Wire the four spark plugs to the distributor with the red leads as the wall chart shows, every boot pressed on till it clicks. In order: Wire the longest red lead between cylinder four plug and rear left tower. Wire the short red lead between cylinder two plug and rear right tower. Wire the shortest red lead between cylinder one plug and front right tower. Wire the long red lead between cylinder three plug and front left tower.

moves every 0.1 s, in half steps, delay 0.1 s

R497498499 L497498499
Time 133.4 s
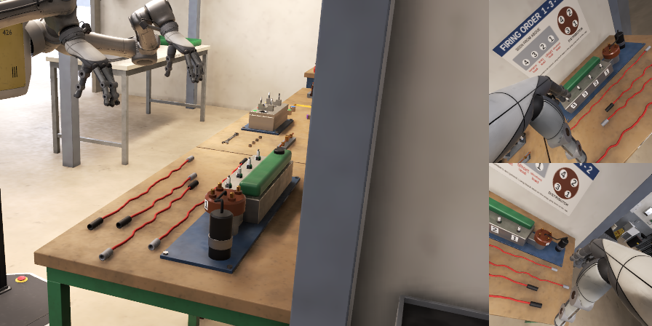C518 R410579619500600500585500447104t509490633i525612635m507613635r489613631e320541580 L454582733500600500415500553104t509510633i525388635m507387635r489387631e408574821

B503500506
B511500521
B521501538
L504502500 B528502550
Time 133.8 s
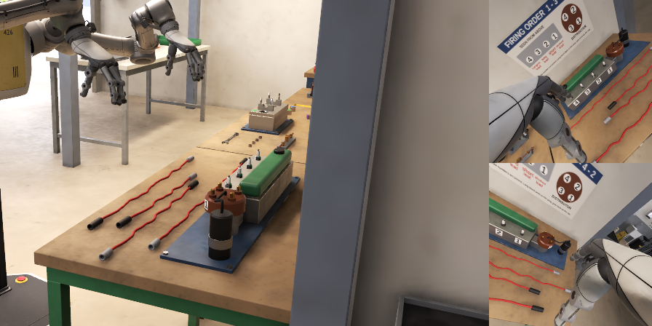C518 R419579625500600500588500452104t509490633i525612635m507613635r489613631e333541580 L456581741500600500412500548104t509510633i525388635m507387635r489387631e407574826

B529502553
B524501545
B516501529
hold
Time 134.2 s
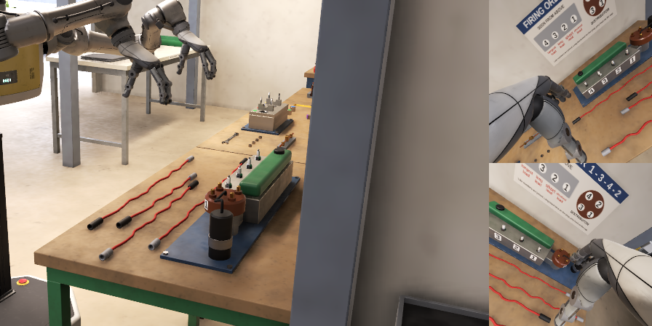C518 R443580639499600500593501464104t509490633i525612635m507613635r489613631e360541583 L464583758499600500407499536104t509510633i525388635m507387635r489387631e401574837

hold
hold
hold
hold
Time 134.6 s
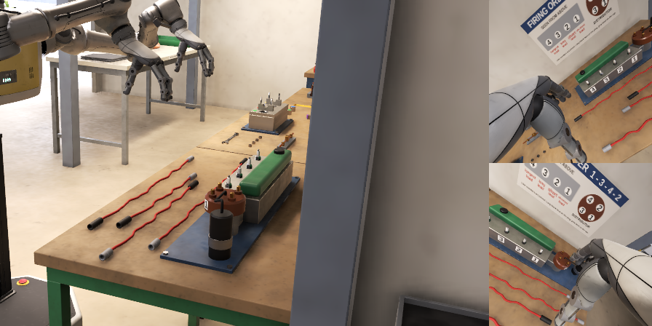C518 R441579639500600500593500464104t509490633i525612635m507613635r489613631e361541583 L462581759500600500407500536104t509510633i525388635m507387635r489387631e401574837

hold
hold
hold
hold
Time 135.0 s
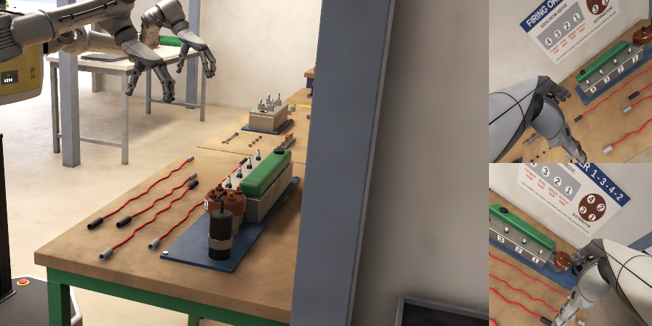C518 R442579639500600500593500464104t509490633i525612635m507613635r489613631e361541583 L463582759500600500407500536104t509510633i525388635m507387635r489387631e401574837

hold
R499502498 L499502498
R499510498e503514501 L499510498e504512495
R497522499e503526501 L497522499e503526498
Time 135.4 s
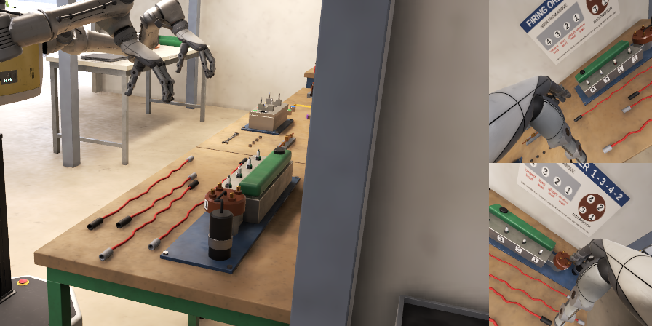C518 R442580639500600500593500464104t509490633i525612635m507613635r489613631e361542583 L463583759500600500407500536104t509510633i525388635m507387635r489387631e401575837

R496536500e501538502 L496534500e503538498
R496546498e501548502 L497546499e502548496
R496548498e503550501 L496548498e502548496
R497544499e503546501 L496542498e502544496
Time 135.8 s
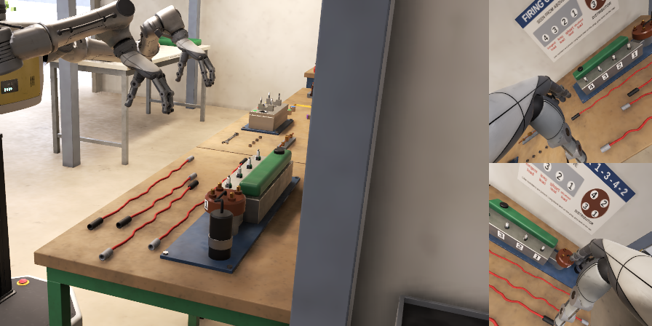C518 R442590639500600500593500464104t509490633i525612635m507613635r489613631e361551583 L463593759500600500407500536104t509510633i525388635m507387635r489387631e401584837

R497536499e504538502 L497534499e502540496
R496528498e501534502 L497528499e505534497
R496534498e501538502 L496534500e505538497
R497540499e503546501 L497540499e503544498
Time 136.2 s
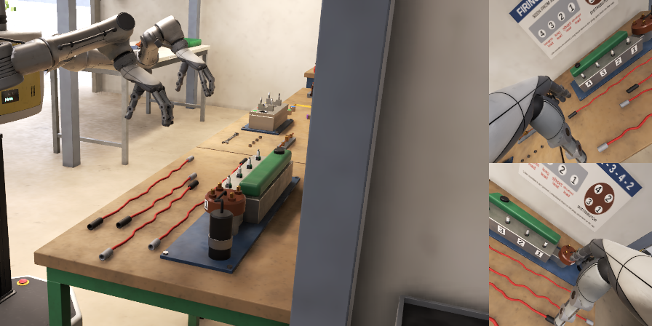C518 R442598639500600500593500464104t509490633i525612635m507613635r489613631e361559583 L462601759500600500407500536104t509510633i525388635m507387635r489387631e401592837

R497542499e504546502 L497540499e502544496
R497538499e503540501 L497536499e504540495
R497532499e501536502 L496532498e505536497
R496532498e501540502 L496532498e505538497
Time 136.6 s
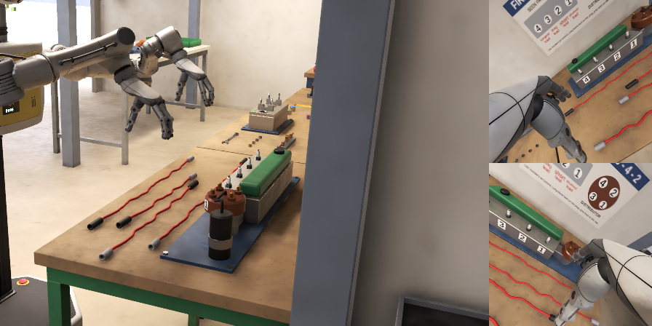C518 R442607639500600500593500464104t509490633i525612635m507613635r489613631e361568583 L463609759500600500407500536104t509510633i525388635m507387635r489387631e401601837

R496530498e501540502 L497528499e507538496
R497518499e502528503 L497518499e507528496
hold
hold
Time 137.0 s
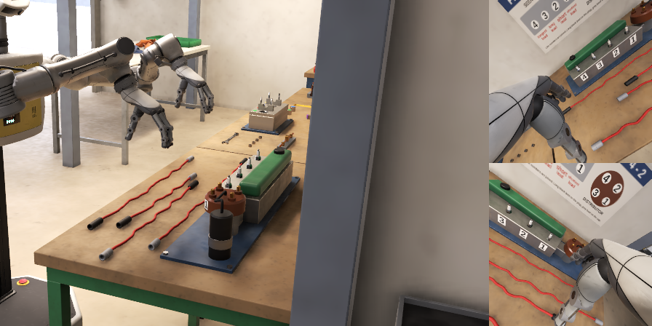C518 R442611639500600500593500464104t509490633i525612635m507613635r489613631e361573583 L463614759500600500407500536104t509510633i525388635m507387635r489387631e401606837

hold
R496502498
hold
hold
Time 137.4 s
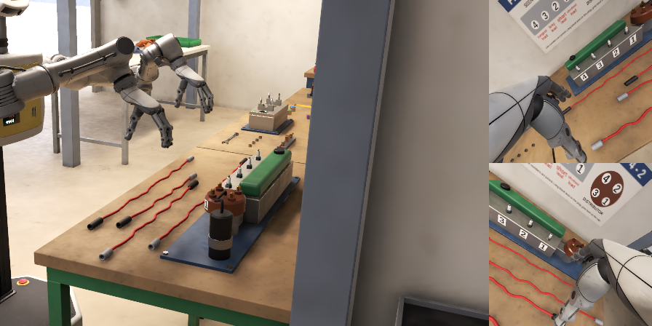C518 R442611639500600500593500464104t509490633i525612635m507613635r489613631e361573583 L462614759500600500407500536104t509510633i525388635m507387635r489387631e401606837

Ri498500500m499486499r500495501
Ri495500500m498458489r499471498
Ri493500500m500441463r499437474
Ri494500499m501455449r500440447
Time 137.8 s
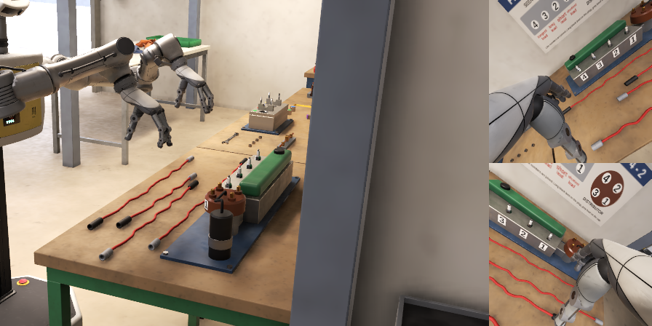C518 R442611639500600500593500464083t509490633i520612635m504567620r484575626e361573583 L462614759500600500407500536104t509510633i525388635m507387635r489387631e401606837

Rm502480461r505468450
Rr502493472
Rm500499495r500499492
Rr500501495
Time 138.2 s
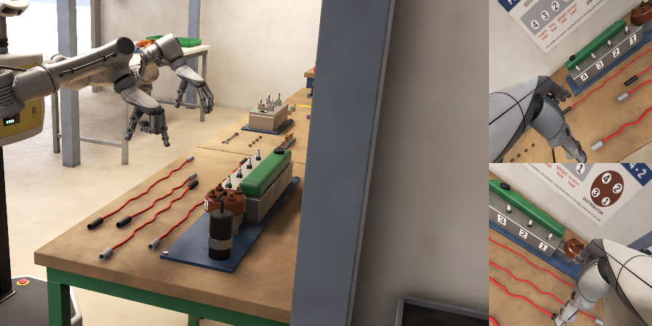C518 R442611639500600500593500464071t509490633i517608636m506547581r490542576e361573583 L462614759500600500407500536104t509510633i525388635m507387635r489387631e401606837

Rr500501496
Rr500501497 Li498500500m499513500r500505501
Li495500500m498542489r499529498
Li493500500m500559463r499563474
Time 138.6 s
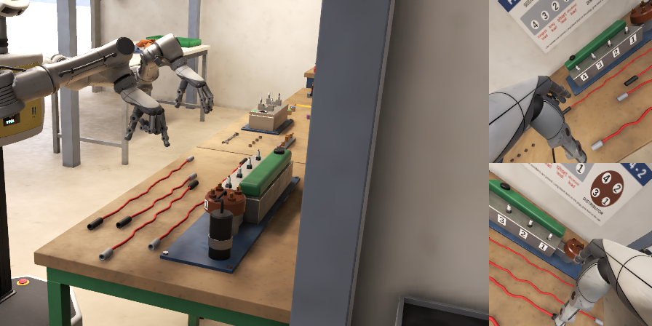C518 R442611639500600500593500464071t509490633i517608636m506547580r489543571e361573583 L462614759500600500407500536096t509510633i522388635m505407633r488398632e401606837

Li494500500m501546449r500560447
Lm502520461r506532450
Lm501504482r502505471
Lr500500490
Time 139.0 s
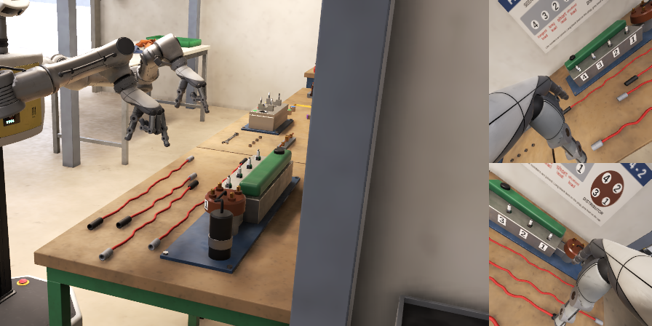C518 R442611639500600500593500464071t509490633i517608636m506547580r489543571e361573583 L462614759500600500407500536073t509510633i517388634m506453582r490457577e401606837

Lr500500495
hold
hold
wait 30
R500500496498500501500t501503501i500502500 L502500496502500499500t501497501i500505501
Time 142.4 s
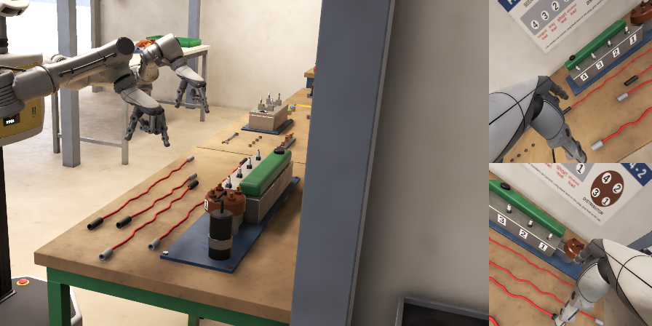C518 R442611639500600500593500464071t509490633i517608636m506547580r489543571e361573583 L462614759500600500407500536073t509510633i517388634m507453581r490457572e401606837

R501504490t501506501i500498500 L506502491505500497500t501494501i500509501
R504508483494500501500t502509501i500494500 L514508484510500496500t502491501i500511501
R506512475490500504500t502510500i500491500 L520514478512498497500t502490500i500510500
R508516467488498503500t502509500i500491500 L529520470516498495500t502491500i500510500
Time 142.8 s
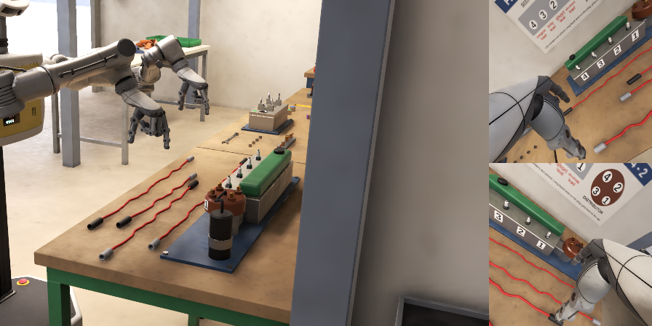C518 R443613636498600495593501464058t510500634i517601636m506547580r489543571e361573583 L466616756501600506406499535057t510500634i517401635m507453581r490457572e406606833

R511520460486498504500t502509500i500491500 L536524466521500492500t502491500i500510500
R512524455484498505500t502509500i500490500 L538526467523500491500t502491500i500510500
R513528452483498506500t502510500i500490500 L539528469523498491500t502490500i500511500
R512530450480500505500t502510500i500490500 L540530470521498489500t502490500i500511500
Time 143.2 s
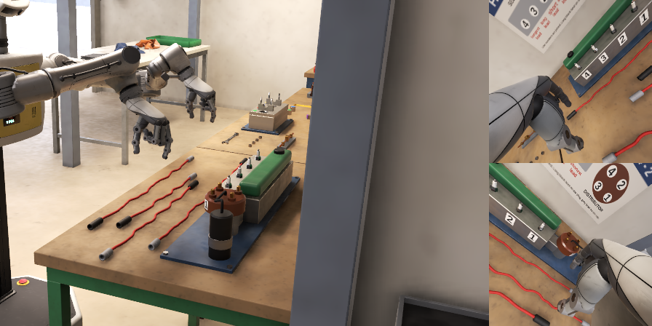C518 R446619626494598484594500466040t512512634i517589636m506547580r489543571e361574583 L475622750506597522406498534038t512488634i517414635m507453581r490457572e415608822

R512530450480500505500t502509500i500489500 L541532475521498489500t502491500i500511500
R513532452482498504500t501508500i499489500 L542532481523500491500t501492500i499510500
R513532452482498504500t501507500i499494500 L545534486523500491500t501493500i499505500
R513534452483498506500t501508500i500494500 L546536490523498491500t501492500i500503500
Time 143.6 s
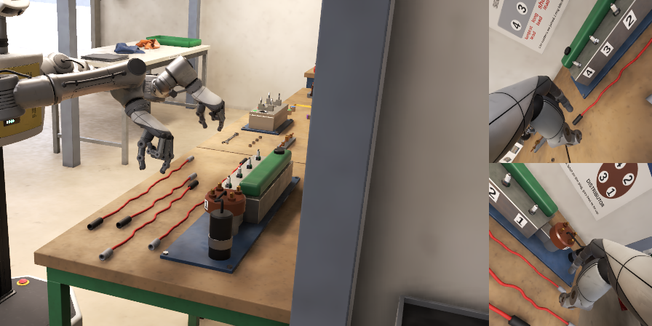C518 R449626614490595470594500466023t514522634i516577636m506546580r489543571e361575583 L485629746512592538406499533022t514478634i516426636m507453581r490457572e421610812

R512536455483498506500t500501500i501493499 L546538498523498491500t500498499i501506499m500500499r500500499
R510538456482498504500t501513497i503480495m500501498r500500498 L546540507521500489500t501487497i503517496m500500497r500500497
R508538455482498504500t500501500i499499500m500501500r499500500 L546540514520500490500t500499500i499500500m499500500r499500500
R509540457482498504500t500501500i499503501r500500501 L544540522521500492500t499499500i499498500m500500501r500500501
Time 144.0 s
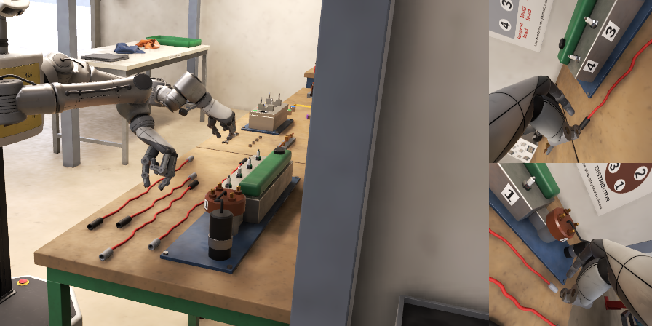C518 R452634604485589457595500468007t516532633i518563634m506547579r489543570e363578584 L496638748517583553405499532007t516468633i518437634m507453579r489457570e423613806

R510542459482498504500i498509502r500500501 L544540529518500491500t499503502i498491502
R508544460484500505500 L541540536516500492500t500500501
R506544461484500505500 L537538541515500493500
R504542465484498505500 L532532544513500494500i500499500
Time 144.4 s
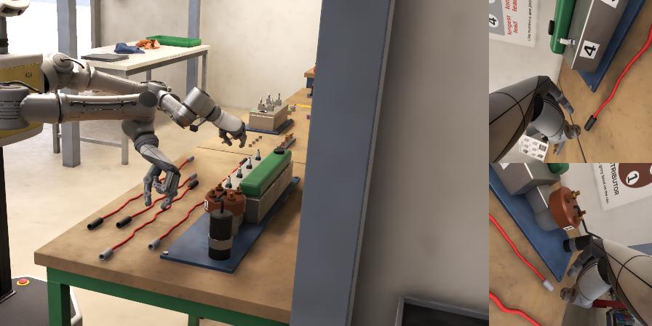C518 R454644594482583447595500468014t515529634i516571635m506548580r489543571e365582586 L506646755520575563405499531014t515471634i516429636m507453580r490457571e423615805

R503538470486498504500 L527528544509500495500e494502509
R502528477489498502500e509526506 L521524538507500496500
R499520484493498500500e506522501 L516518530505500497500
R499516487496500500500 L510512520503500498500
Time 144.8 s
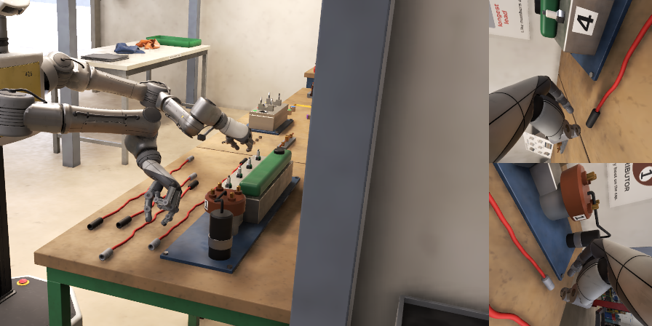C518 R455651589480577440595500469014t515529634i516572635m506548580r489543571e366586587 L512652763521571567405500531013t515471634i516428635m507453580r490457571e422615807

R498514489496500500500 L506506513503500498500
R499508494
L498498501
R497498499
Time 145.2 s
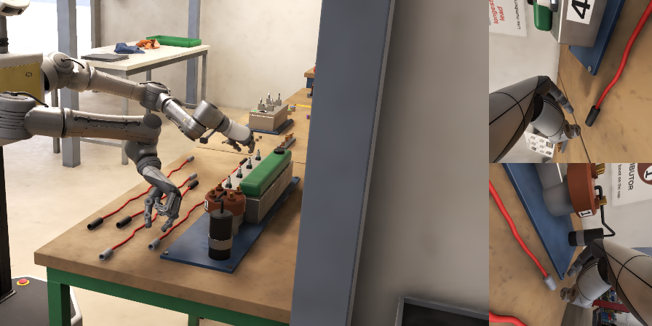C518 R455653587480576438595500469014t515529634i516572635m506548580r489543571e366587587 L513653765522569569405500531013t515471634i516428635m507453580r490457571e422616807

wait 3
L497496499
R496496500 L496494498
hold
hold
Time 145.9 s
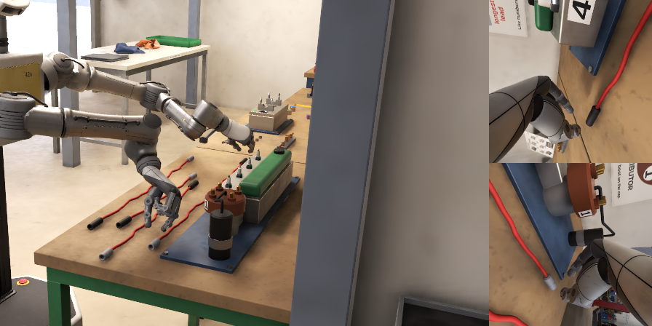C518 R455653588480576438595500469014t515529634i516572635m506548580r489543571e366587587 L512653765522569569405500531013t515471634i516428635m507453580r490457571e422616807

hold
R499508498 L497506499
R497518499 L497516499
R497528499 L498528501
R497534499 L498534501
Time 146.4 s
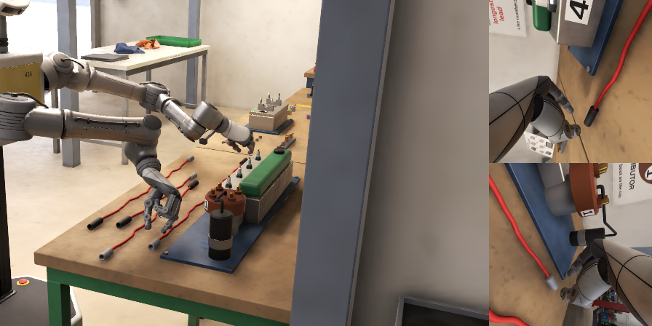C518 R455656588480576438595500469014t515529634i516572635m506548580r489543571e367589587 L513655765522569568405500531013t515471634i516428635m507453580r490457571e421617807

R497532499 L496534500
R497526499t500501501i500498500 L497526499t501498500i500501500
R497520499t500504501i500495500 L497518499t501494500i500505500
R497514499t501505500 L497514499
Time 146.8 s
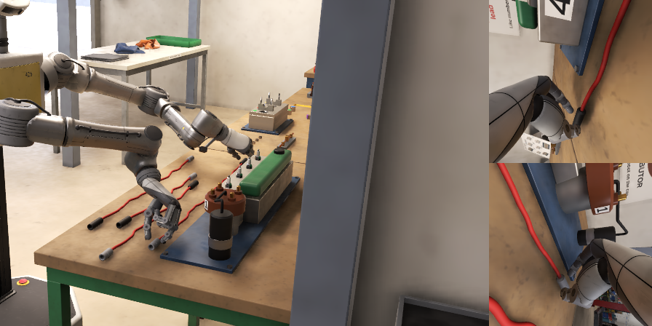C518 R455662587480576438595500469013t515529634i516570636m506548580r489543571e367592588 L513662765522569569405500531012t515469634i516429635m507453580r490457571e420621806

R497506499t501506500i500494500 L497508499t501495500i500505500
Rt501505500i501495500 Lt501496500i501505500
Rt500499500i501494500 Lt500499500i500501500
Rt501508497i502491497 Lt501485495i502514495m500500499r500500499
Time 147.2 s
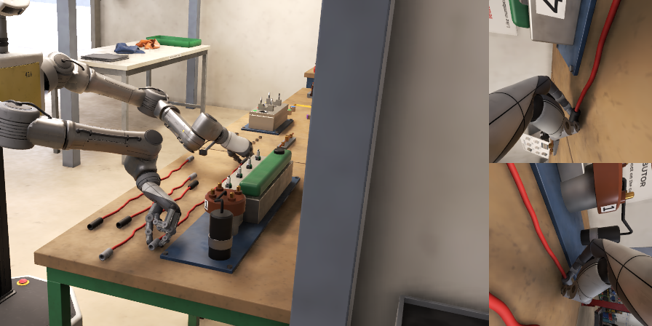C518 R455664587480576438595500469006t516534635i517565636m506547580r489543571e367593588 L512664765522569569405500531005t516465635i517434636m507453580r490457571e420621806

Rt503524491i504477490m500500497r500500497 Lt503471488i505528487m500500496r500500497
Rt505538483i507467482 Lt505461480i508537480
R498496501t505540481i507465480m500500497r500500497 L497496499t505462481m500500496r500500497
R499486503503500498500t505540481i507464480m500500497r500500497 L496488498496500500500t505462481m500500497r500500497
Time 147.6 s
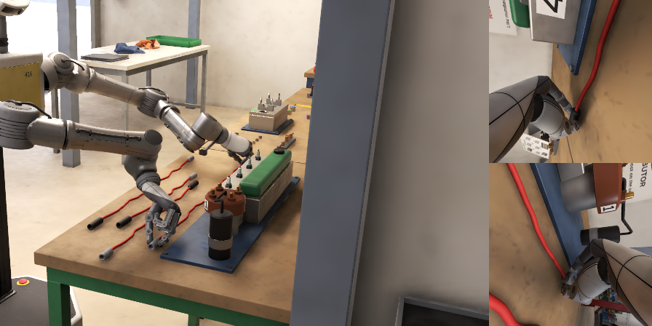C518 R455664587480576438595500469003t516535634i517562635m507548577r489544569e367592588 L512664765522569569405500531002t516462634i517436635m507453576r490457569e420621806

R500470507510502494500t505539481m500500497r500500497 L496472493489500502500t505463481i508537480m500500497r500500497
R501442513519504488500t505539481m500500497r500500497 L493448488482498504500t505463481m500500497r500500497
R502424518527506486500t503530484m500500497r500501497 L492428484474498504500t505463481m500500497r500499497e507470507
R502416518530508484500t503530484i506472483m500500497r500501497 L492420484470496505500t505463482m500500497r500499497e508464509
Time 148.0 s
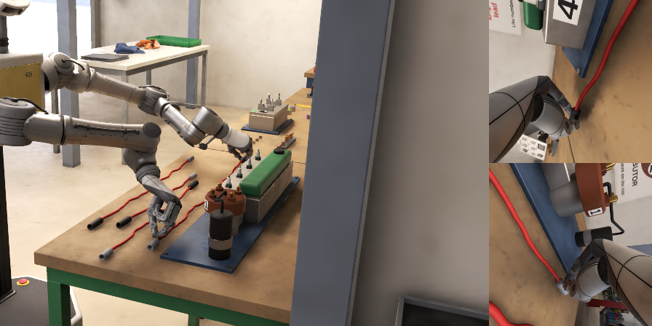C518 R456655590484583447594497467000t518544632i519554632m507548574r489544565e364587585 L512657763520577561405501530001t517462634i517435635m507453573r490457565e420617809

R502418518531508481500t499495503i499508503m500499507r500500507 L494420483468496506500t505463482m500500497r500499497e507466507
R503424517531508481500t500498503i499505503r500499508 L494426483466496507500t505463481m500500497
R502434515531508481500t500500502i499503502 L495434484466496507500t505463481m500499498r499499499
R501444513531510478500t501504501i500498501 L494440487466496507500t505463481r499498499
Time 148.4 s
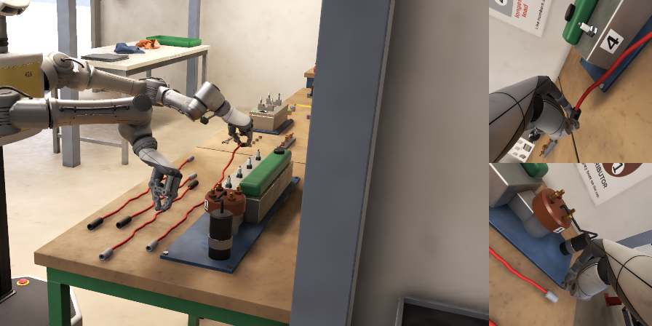C518 R457639595494594467592492461000t517542634i518559635m507547579r489543571e358582580 L510642759515590541404504527002t517462634i517435635m507453569r490455561e421611811

R502452511530512479500i500496500 L495448489468496506500t505463481
R499470506519508488500t501508497i501493497e488510491 L496470493479496504500t504463482
R498490501507502496500t502522491i504478491m500500497r500500497 Lt504463482
Rt501513496i502488496 Lt504463482
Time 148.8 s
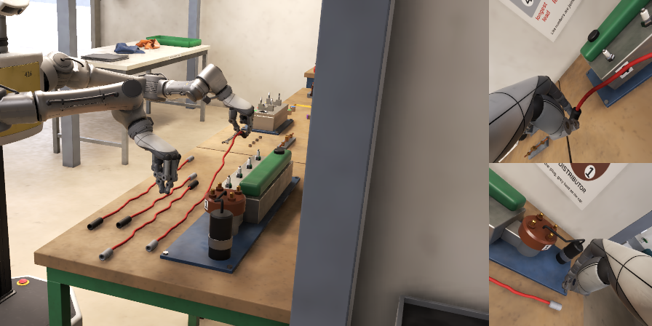C518 R458631598503599484588489453000t518545634i518557635m507547580r489543571e355582577 L510633756511596524403505523002t517462634i517435635m507452568r489453560e420608813

Rt501504499i501496499m500500496r500500497 Lt504463481
Rm500500497r500500497 L497496499t504463481
Rt501504498i501496499m500500497r500500497 L497496499t504463482
Rm500500497r500501498 Lt504463482
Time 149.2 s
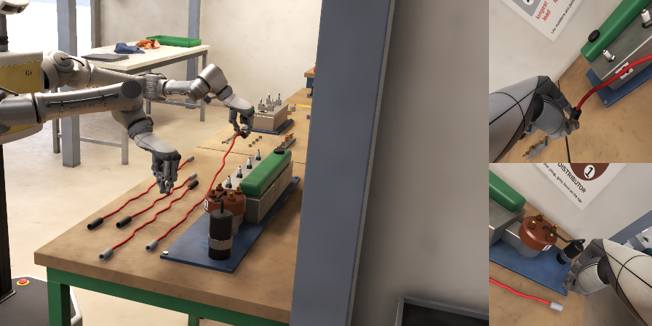C518 R458632597503599484588489454000t518545635i518557636m507547575r489544567e355582577 L510634756511596524403505523002t517462634i517435635m507452568r489453560e420608813

Rr500501499 Lt504463481
R497502495497500502500t500501499i500499499m500501500r500501500 Lt504463481
R496504490493498504500t499493500i499508500m500500504r500500503 Lt504463481
R495510484486496508500t498486500i498515500m500500506r500499506 Lt504463482
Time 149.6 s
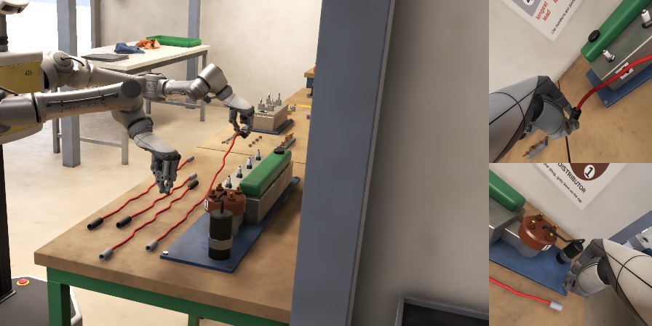C518 R458632597502598482588490454000t517543634i518557636m507548573r489545565e355582578 L510634756511596524403505523002t517462634i517435635m507452568r489453560e420608813

R492518476480494513500t497485500i498515500m500500502 Lt504463482
R493528474474492516500m500500502 Lt504463481
R491534475471492518500t499496500m500500502 Lt504463481
R491540477469492519500 Lt504463481
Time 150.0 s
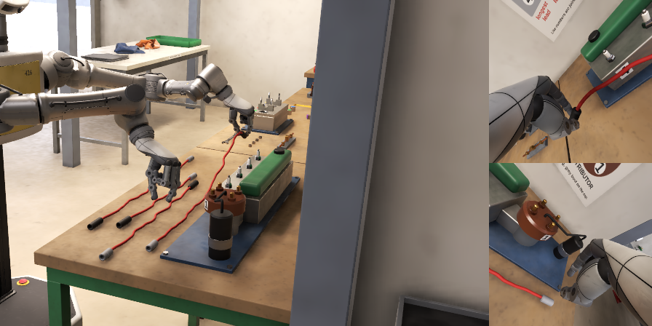C518 R457637591494594467591492460015t515528634i516573636m507547578r489543571e358582580 L510634756511596524403505523002t517462634i517435635m507452568r489453560e420608813

R490542480469492519500t500501500 Lt504463482
R489546486471492518500t500501500m500500501 Lt504463482
R488548489473492517500 Lt504463481
R491540494480494513500 Lt504463481
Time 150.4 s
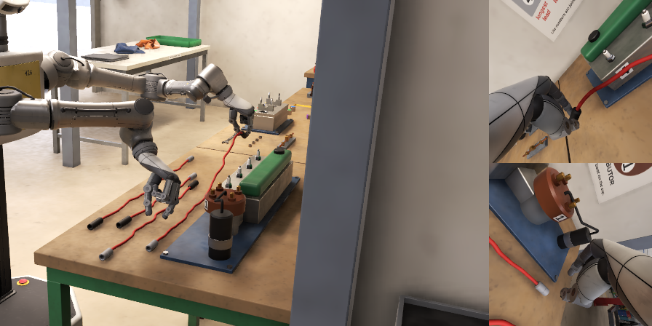C518 R455646586484583446594497467015t515529634i516574636m507547580r489543571e363584584 L510634756511596524403505523002t517462634i517435635m507452568r489453560e420608813

R493526497486496508500 Lt504463481
R494514499493498504500 Lt504463481
R496504500497500502500 Lt504463481
Lt504463481
